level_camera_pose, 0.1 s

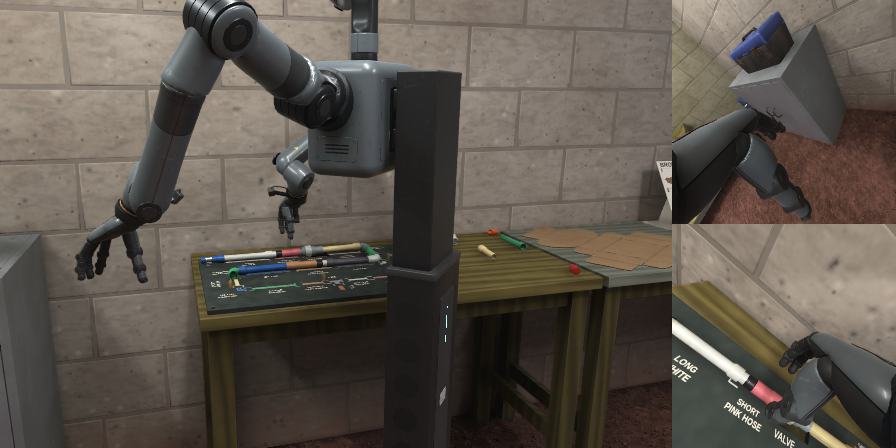R -154 443 1778, 1 100 0, -31 0 95, 55, tips 17 11 123, 27 82 124, 6 83 125, -13 40 66. L -441 362 1100, 0 100 0, 94 0 -33, 96, tips 17 13 122, 29 -106 123, 6 -107 125, -18 -107 121. Base. Camera 543, 0 23 97, 100 0 0
R462611694501600500469500595055t500500500i500500500m500500500r500500500 L390591525500600500594500467096t500500500i500500500m500500500r500500500 B500500500

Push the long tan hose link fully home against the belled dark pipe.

R468611696501600500484500599056
